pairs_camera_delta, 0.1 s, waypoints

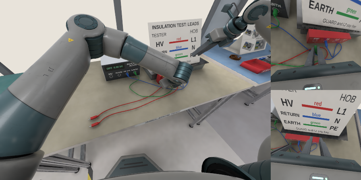R 371 -221 545, -16 18 97, 95 -22 20, 30. L 211 -46 598, 16 7 99, 87 -49 -10, 13. Base. Camera 452, 0 -68 -73

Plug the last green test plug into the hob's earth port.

R: position x=+0 y=+0 z=+0 rotation rx=-0.3 ry=+0.0 rz=-0.3 | L: position x=-3 y=-8 z=+7 grip=-13 | base forward=+0 left=+0 turn_left=+0.0
